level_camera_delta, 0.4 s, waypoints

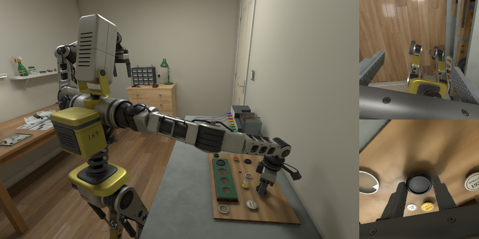R 327 558 550, -11 99 7, -51 1 -86, 42. L -364 138 1086, 0 100 0, 88 0 -47, 110. Base. Camera 591, -2 39 92, 100 4 0

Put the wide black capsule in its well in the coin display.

R462457532497500495489 L500500500 B500500500
